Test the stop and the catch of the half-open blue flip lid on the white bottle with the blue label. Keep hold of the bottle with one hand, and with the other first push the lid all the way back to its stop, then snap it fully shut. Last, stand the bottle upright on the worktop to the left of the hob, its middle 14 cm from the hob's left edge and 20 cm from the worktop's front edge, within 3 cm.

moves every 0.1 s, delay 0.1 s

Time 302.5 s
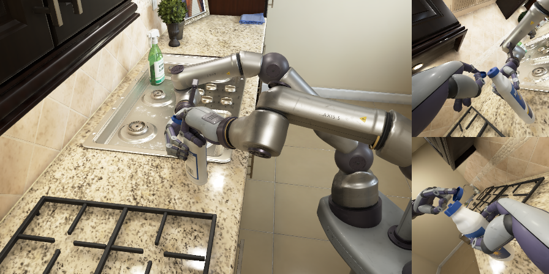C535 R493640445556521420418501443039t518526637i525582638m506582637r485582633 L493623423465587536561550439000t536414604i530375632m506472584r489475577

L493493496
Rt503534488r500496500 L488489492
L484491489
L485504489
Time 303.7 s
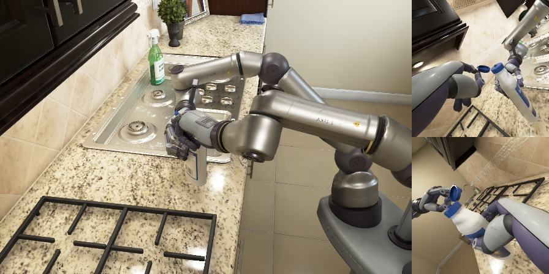C535 R493640445555521420418500443039t517526637i525582638m505583637r485582634 L491623422465587535561550439000t536414604i529376633m506472584r489475577

L517487511
L519492513
L519499513
L518505512
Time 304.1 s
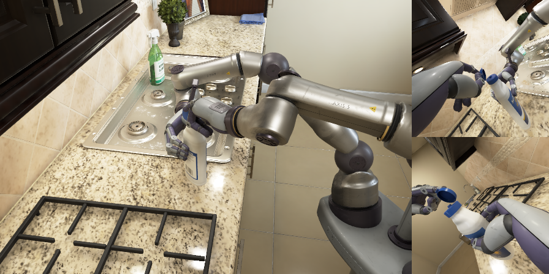C535 R493640445555521420418500443039t517526637i525582638m506583637r485582634 L498618427465587535561550439000t536414604i529376633m505472584r489475577

L516509510
L512512508
L507513504
L504514502
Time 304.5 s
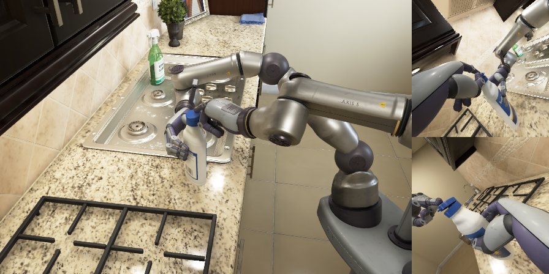C535 R493640445555521420418500443039t517526637i525582638m506583637r485582634 L504622431465587535561550439000t536414604i529376633m505472584r489475577

L502516500
L501518499i500502501
L501519499
Rt508534488m500489497r500493498 L501519500i499506503
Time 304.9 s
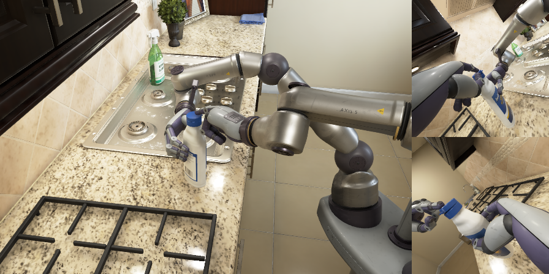C535 R493640445555521419418500443039t514527636i525581638m505583638r485584634 L505627431464586536561552440000t536414604i531366628m506472584r489475577

Rt506534488i498479495 L500518500i499511506
L500514500i498515508
Rr500494499 L500512500i498518510
Li498523511
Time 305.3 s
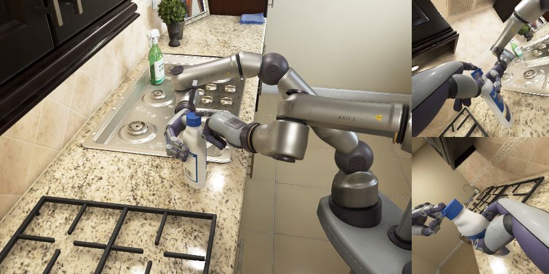C535 R493640445556521420418501443039t512527636i525582638m506584638r485585634 L505630431463585537560553440000t536414604i531360624m505472584r489475577

Li497525512
Li497527512
Li497526511
L500510499i497527511
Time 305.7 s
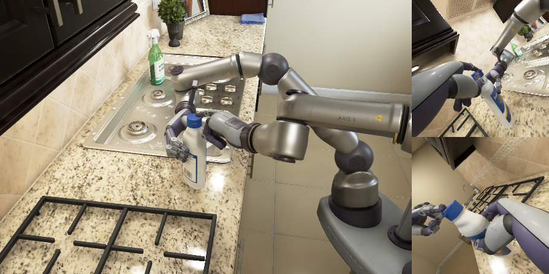C535 R493641445556521420418501443039t510527636i525582638m506584638r485585634 L505630431462585538560553440000t536414604i531364626m506472584r489475577

L500504500i497529511
L499496501i497529511
L499484502i497528509
L502473502i498524507
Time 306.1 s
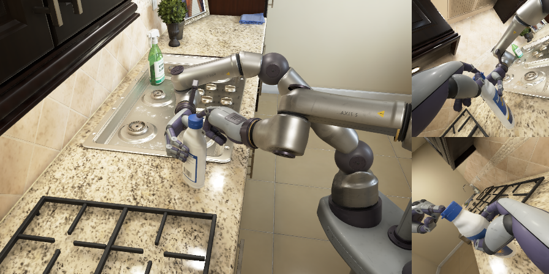C535 R493640445555521420418501443039t510527636i525582638m505584638r485585634 L505626431463585537560553440000t536414604i529378633m505472584r489475577

L511468498
L522468492i499511502
R499500501500502500500t506534488 L534477485i501489498
R498500501500504500500 L543485481i502483496
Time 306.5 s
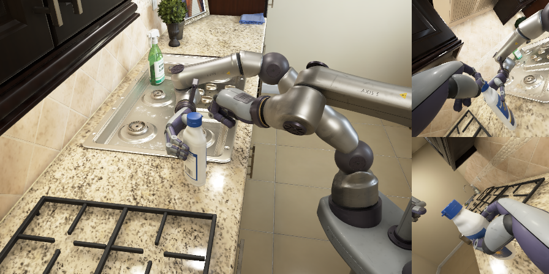C535 R493639445555521419418500443039t512527636i525582638m506583638r485583634 L510614430465587536561550439000t536414604i527399639m505472584r489475577

R497500502500507500500 L545489480i502483496
R495501503500510500500 L542491481i501488496
R494500504500514500500 L531493486i501492497
R493500505500516500500 L518496491
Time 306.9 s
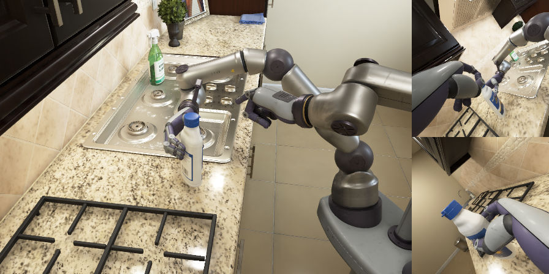C535 R491640446545521413411500454039t511527636i525582638m505583638r485584634 L530608421464586535561550439000t536414604i529379634m505472584r489475577

R492501505500518500500 L509498496
R492501504501518500500
R492500505501517500500
R492500505501517500500t505534488
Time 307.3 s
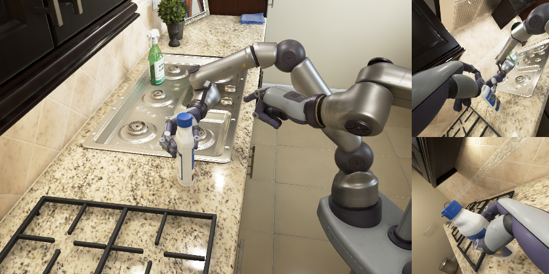C535 R486641448520521404402500480039t511527636i525582638m506583638r485584634 L534608420465587535561550439000t536414604i529376633m506472584r489475577

R492501504500517500500
R493501503500517501500
R493503504501517500500
R493505504501516500500
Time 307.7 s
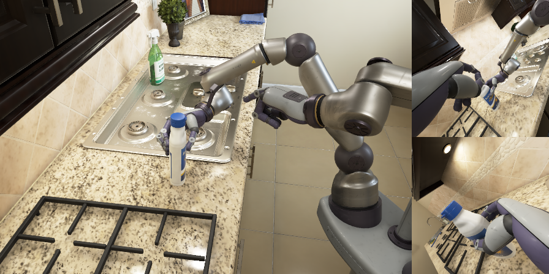C535 R482642449495522403400500505039t510527636i525581638m505583638r485584634 L533608420465587535561550439000t536414604i529376633m506472584r489475577

R495511502501512500500
R497517501500508500500
R498517501500504500500
R499516500
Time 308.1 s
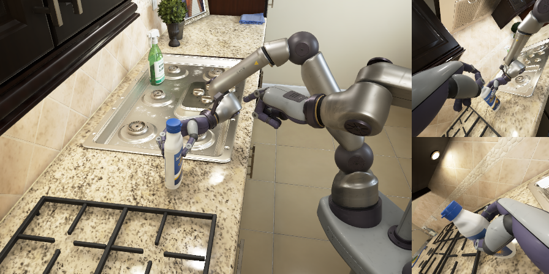C535 R479648451479523405402500521039t510527636i525581638m506583638r485584634 L533608420465587535561550439000t536414604i529376633m506472584r489475577

R500511500
R501509500
R501504500
R500501500
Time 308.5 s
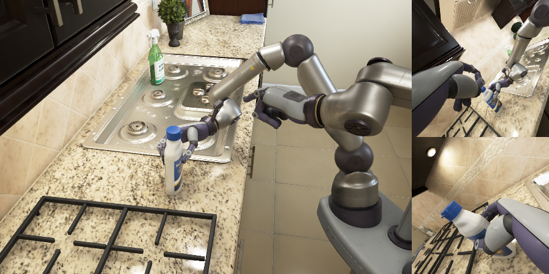C535 R479653451479523405402500522039t510527636i525581638m505583638r485584634 L533608420465587535561550439000t536414604i529376633m506472584r489475577

R500500500
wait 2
R500501500t503518496i499489498m500495499r500497499
Rt499500500i500499500m500499500r500499500
Rt500499500i500501500m500501500r500501500
Rt500499500i500502500m500502500r500502500
Rt500499500i500502500m500503500r500503500
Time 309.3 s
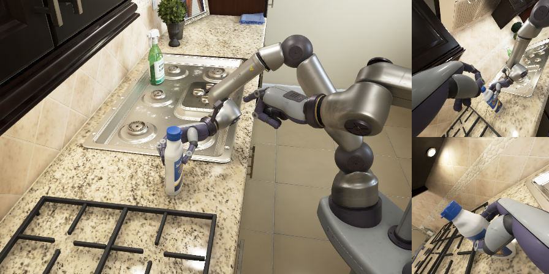C535 R479653451479523405402500522042t510524636i525582638m505584638r485585634 L534608420465587535561550439000t536414604i529376633m506472584r489475577

Rt500498500i500502500m500503500r500503500
R500500499t502489500i501508500m500508500r499507500
Rt504488500i501511499m500509500r499508500
Rt505491500i501510499m500506500r500505500
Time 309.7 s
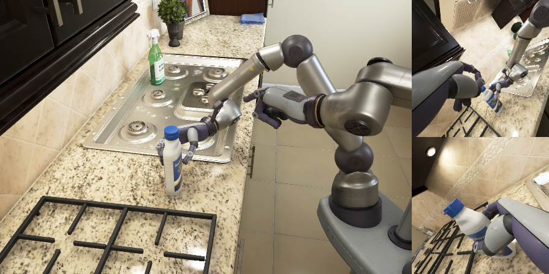C535 R479653450479523405402500522055t511518637i526589638m505591638r485591634 L534608420465587535561550439000t536414604i529376633m505472584r489475577

Rt504496500i500503500m500501500r500500499
R501500503t503495500i500502500m500503500r500502500
R502499507t501490500i501506500m500509500r499508500
R503496514t501494500i500503500m500506500r500505500
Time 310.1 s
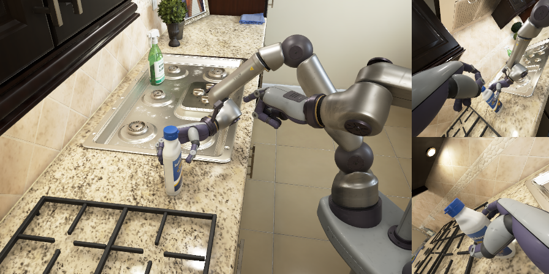C535 R479653451479523405402500522069t516510637i527596638m506596638r484595634 L534608420465587535561550439000t536414604i529376633m505472584r489475577

R504494521t500491500i501507500m500508500r499508500
R506492528t500496500i500503500m500503500r500503500
R507489533t500492500i501508500m500508500r499508500
R508484538t500496500i500504500m500504500r500504500
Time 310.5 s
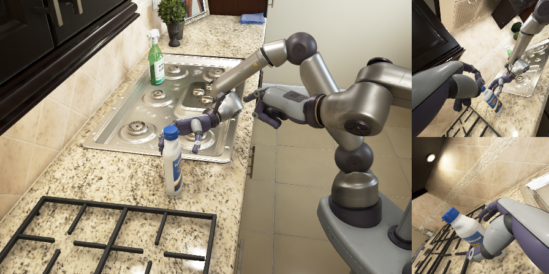C535 R481651459479523405402500522085t516502637i527603638m506604638r484602634 L533608420465587535561550439000t536414604i529376633m505472584r489475577

R508481539t500494500i501505500m500506500r499506500
R507481537i500503500
R507483532t500496500r500504500
R505487525i500502500
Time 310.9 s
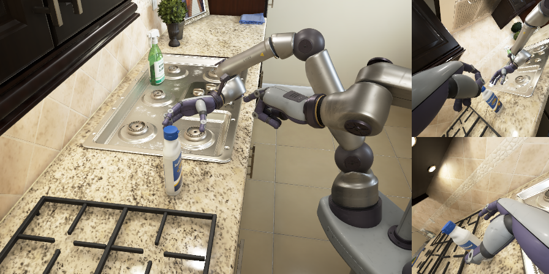C535 R485642478479523405402500522099t516494637i528609638m506611638r483609634 L534608420465587535561550439000t536414604i529376633m506472584r489475577

R503492516i500501500
R502496508
R501498503
hold
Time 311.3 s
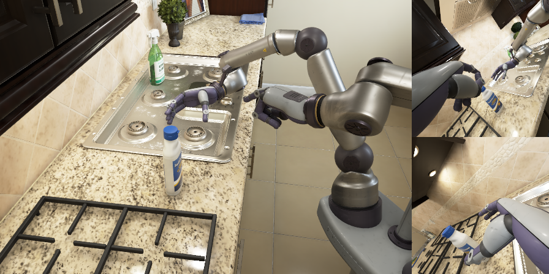C535 R486639484479523405402500522102t516493637i528611638m506611638r483611634 L534608420465587535561550439000t536414604i529376633m505472584r489475577

hold
hold
hold
hold
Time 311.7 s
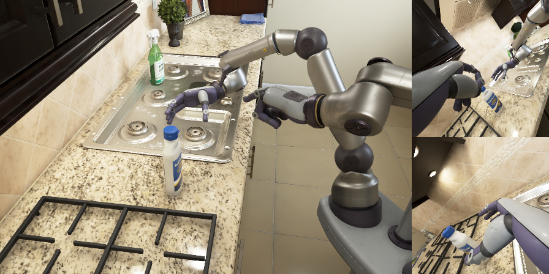C535 R486639484479523405402500522102t516493637i528611638m505611638r483611634 L534608420465587535561550439000t536414604i529376633m505472584r489475577

hold
hold
hold
hold
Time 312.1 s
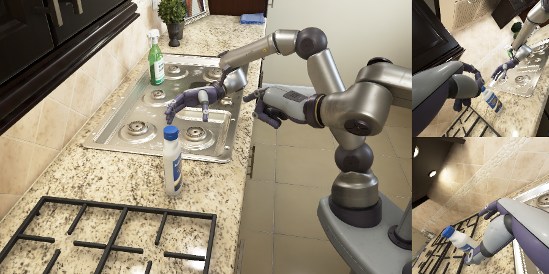C535 R486639484479523405402500522102t516493637i528611638m505611638r483611634 L534608420465587535561550439000t536414604i529376633m505472584r489475577

done
